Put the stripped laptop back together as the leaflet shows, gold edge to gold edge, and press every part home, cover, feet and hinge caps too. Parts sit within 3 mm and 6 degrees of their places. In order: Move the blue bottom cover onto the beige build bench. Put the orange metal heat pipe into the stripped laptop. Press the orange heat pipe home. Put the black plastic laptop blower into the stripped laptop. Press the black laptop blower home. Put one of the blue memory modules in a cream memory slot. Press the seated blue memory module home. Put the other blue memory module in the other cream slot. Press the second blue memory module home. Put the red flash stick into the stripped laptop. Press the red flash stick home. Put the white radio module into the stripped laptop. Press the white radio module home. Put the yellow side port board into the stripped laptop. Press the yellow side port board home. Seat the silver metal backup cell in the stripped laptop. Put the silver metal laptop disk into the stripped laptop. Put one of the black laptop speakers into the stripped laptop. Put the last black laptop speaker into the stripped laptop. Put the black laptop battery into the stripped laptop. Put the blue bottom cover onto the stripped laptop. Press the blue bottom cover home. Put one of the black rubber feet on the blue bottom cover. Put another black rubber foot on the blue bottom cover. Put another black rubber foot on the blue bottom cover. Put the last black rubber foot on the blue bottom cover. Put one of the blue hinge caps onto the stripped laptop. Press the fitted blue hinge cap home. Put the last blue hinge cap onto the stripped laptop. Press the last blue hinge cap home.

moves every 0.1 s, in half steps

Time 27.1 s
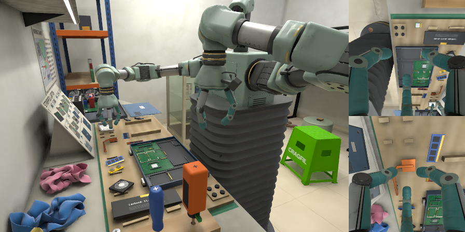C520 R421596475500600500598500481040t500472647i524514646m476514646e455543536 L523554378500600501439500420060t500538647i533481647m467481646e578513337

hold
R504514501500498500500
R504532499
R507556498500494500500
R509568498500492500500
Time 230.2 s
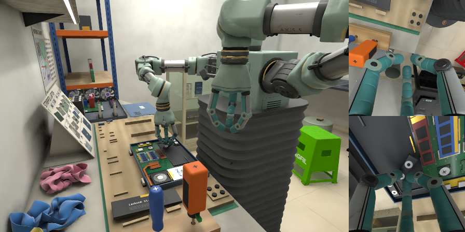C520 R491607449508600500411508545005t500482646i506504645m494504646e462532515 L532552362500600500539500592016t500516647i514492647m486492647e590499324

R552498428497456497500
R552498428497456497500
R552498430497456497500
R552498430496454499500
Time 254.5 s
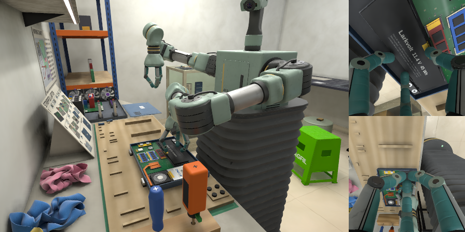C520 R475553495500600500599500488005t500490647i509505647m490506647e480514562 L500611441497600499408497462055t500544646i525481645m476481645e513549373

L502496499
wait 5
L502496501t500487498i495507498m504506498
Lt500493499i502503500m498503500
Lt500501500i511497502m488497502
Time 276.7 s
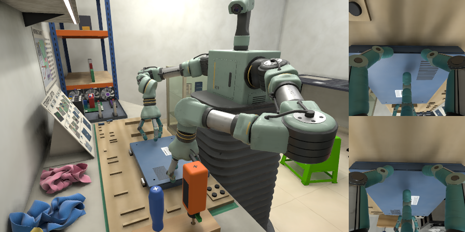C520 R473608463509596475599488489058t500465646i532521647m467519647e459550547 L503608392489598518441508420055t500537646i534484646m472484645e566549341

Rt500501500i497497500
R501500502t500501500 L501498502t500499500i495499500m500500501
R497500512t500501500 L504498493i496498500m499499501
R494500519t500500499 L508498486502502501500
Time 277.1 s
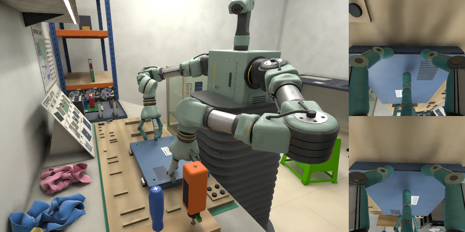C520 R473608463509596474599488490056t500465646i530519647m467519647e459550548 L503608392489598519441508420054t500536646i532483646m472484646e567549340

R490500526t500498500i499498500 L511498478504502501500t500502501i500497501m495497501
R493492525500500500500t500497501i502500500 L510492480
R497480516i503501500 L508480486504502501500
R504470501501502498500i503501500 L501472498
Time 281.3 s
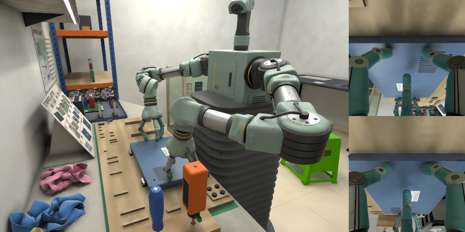C520 R475607459510597476598487488060t500462646i533519647m467519647e458550542 L501607396490597524438513423061t500539647i533482647m467481647e564550341

R497466516 L507466490i502501500
R491450531 L514450475t500499500i500499500
R486446542i499500500 L519446464
R485452544 L520452462i499499500
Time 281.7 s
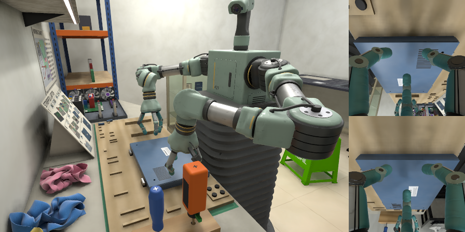C520 R473600464509597476598487488060t500462646i533519647m467519647e458546546 L503599391490596524438513423061t500538647i534481647m467481647e567546340

R488464534 L515464471
R494480519 L507480483
hold
L502496499
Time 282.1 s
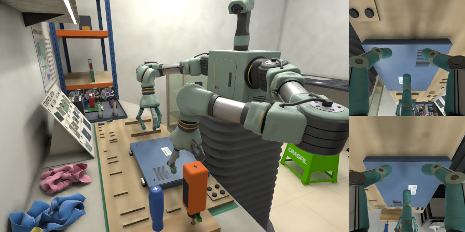C520 R472596467509597476598487488060t500462646i533519647m467519647e459543551 L504596388490596524438513423061t500538647i534481647m467481647e571543339

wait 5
L499498502
hold
hold
L501496502
hold
hold
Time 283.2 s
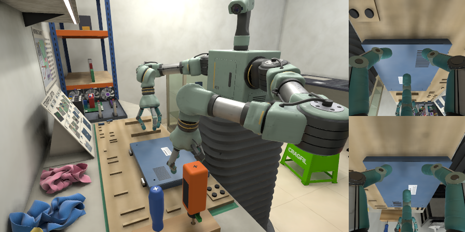C520 R472596467509597476598487488060t500462646i533519647m467519647e459543551 L504596388490596524438513423061t500538647i534481647m467481647e571543339

Lt500503501i502498501m497498501
L501498502t500516504i513492503m486492503
Lt500527503i526484502m473485502
Lt500537498i532482498m468482498
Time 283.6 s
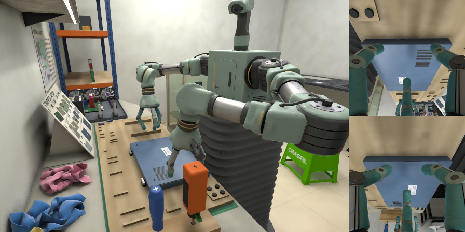C520 R472596467509597476598487488060t500462646i533519647m467519647e459543551 L504596388490596524438513423092t500554651i547473650m453473650e571543339

Li524486496m476486496
Lt500516497
Lt500506498
hold
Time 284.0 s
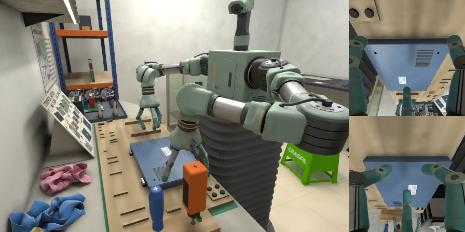C520 R472596467509597476598487488060t500462646i533519647m467519647e459543551 L504596388490596524438513423142t500582647i570459647m430459646e571543339

R501496502 Lt500498500i499501500m502501500
R502482507502500501500 L509498498498500499500t500485500i491505500m509505500
R500460515504500501500 L517500492496504499500t500487500i490506500m511506500
R498436535508500502500 L530502484492506498500t500490500i491505500m510506500
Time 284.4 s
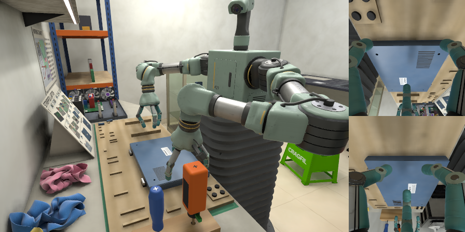C520 R472593468509597477598488488060t500462646i533519647m467519647e459541551 L506596388491597523437513423124t500569647i561465647m440465647e571543339

R497420560512502503500 L538502476490510497500t500494500i491505500m510506500
R497412582513502506500 L549504468487512496500t500495500i491505500m510506500
R495412596513500506500 L556506464485514495500t500495500i491505500m510506500
R493414602513500506500 L561508462483516495500t500494500i491505500m510506500
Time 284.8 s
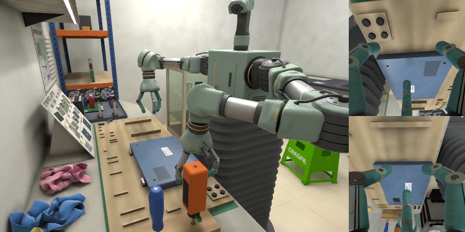C520 R471578482506599484599492486060t500462646i533519647m467519647e461530559 L514598382494598516432508427102t500563647i550471647m452472647e577541337

R492418606515500505500 L564508460483518495500t500493500i491506500m510506500
R492418606515500505500 L564508458483518495500t500492500i490506500m510506498
R492418604515500505500 L562506460485516495500t500492500i490506497m510506494
R493418602515502505500 L559506463485514495500t500491500i490506493m510506490
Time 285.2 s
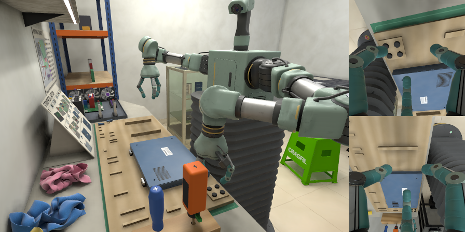C520 R469566498503600491599496486060t500462646i533519647m467519647e468520572 L523599375498600508426504433079t500554647i540477646m463479644e586539337

R494420600515502505500 L551504467487512496500t500492500i490506489m511506489
R496432586513502504500 L541504474488510497500t500489495i490506489m510506492
R497446568510500503500 L531502480492508498500t500488491i490505493m509505496
R498466543 L520502489494506498500t500489488i491505496m508505498
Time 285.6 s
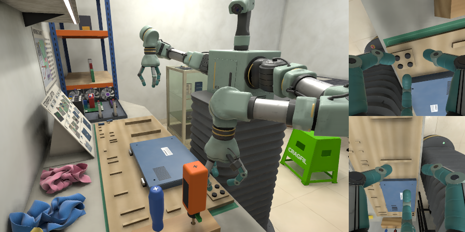C520 R468554514501600499599499485060t500462646i533519647m467519647e475513582 L531600369500600501421500438046t500538640i525486633m477487633e593537337

R498482522504500501500 Lt500488491i494503499
Lt500491495i495503500m504502500
L502498501t500493498i496503500
Lt500495499i497502500m502501500
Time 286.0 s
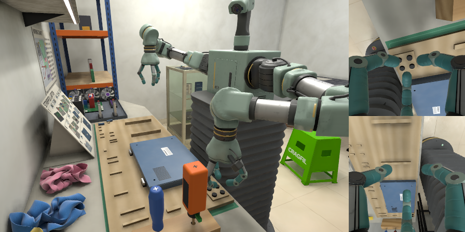C520 R468552516500600500599500485060t500462646i533519647m467519647e477512583 L532601369500600500421500439030t500526633i519489633m482490633e594537337

Lt500495500
R504498501 Lt500494500
Lt500496499i497501499m502501499 B500494501
Lt500499500i499500500m500500501 B500480502
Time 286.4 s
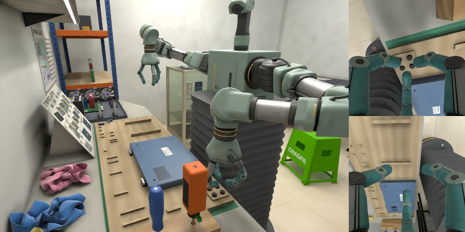C520 R468552516500600500599500485060t500462646i533519647m467519647e476511584 L532601369500600500421500439024t500521633i517490633m483490632e594537337

Lt500499500m499500500 B500467503
Li501500500m499500500 B500462504
B500469503
B500483501
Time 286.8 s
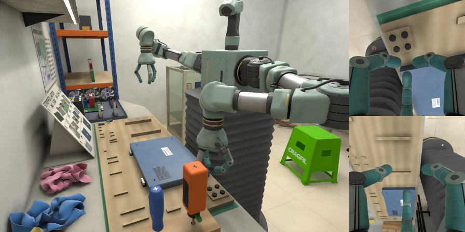C520 R461553530501600499599499485060t500462646i533519647m467519647e470512596 L527600384501600499421500438024t500520633i517490633m483490632e590537350

hold
hold
hold
hold
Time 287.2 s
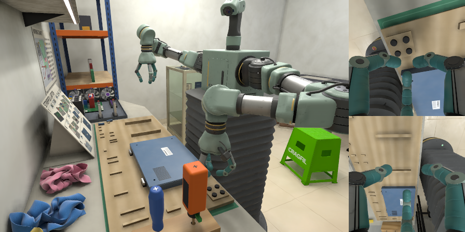C520 R462552527500600501599500486060t500462646i533519647m467519647e469511595 L528601381500600501422501438024t500520633i517490633m483490632e590537351

hold
hold
hold
hold
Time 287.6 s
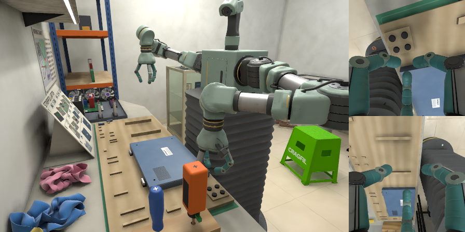C520 R461553530500600500599500486060t500462646i533519647m467519647e470512596 L527600383500600500421500438024t500520633i517490633m483490632e590537351

hold
hold
hold
hold
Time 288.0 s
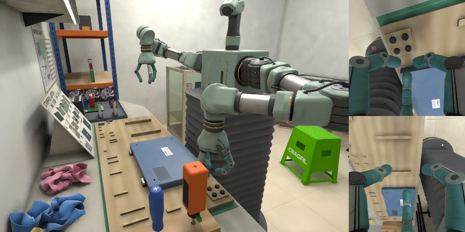C520 R462552529500600500599500486060t500462646i533519647m467519647e470511596 L527601383500600500421500438024t500520633i517490633m483490632e590537351

L499520502
L501544498
L499568498
L499574496
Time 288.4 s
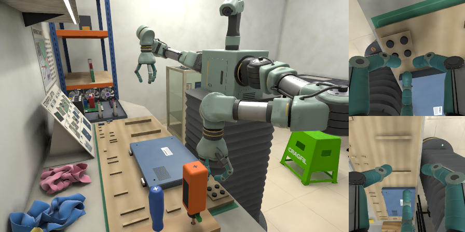C520 R462552529500600500599500486060t500462646i533519647m467519647e470511596 L527607382501600500421501438024t500520633i517490633m483490632e589539351

L499564498
L500546500499502502500
L501524502
hold
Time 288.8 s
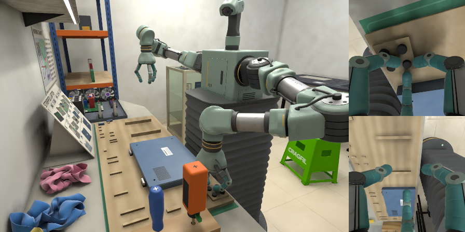C520 R462552529500600500599500486060t500462646i533519647m467519647e470511596 L527617382500600500421500439024t500520633i517490633m483490632e588543351

hold
L502498501
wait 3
Lt500495500i496502500m504502500
hold
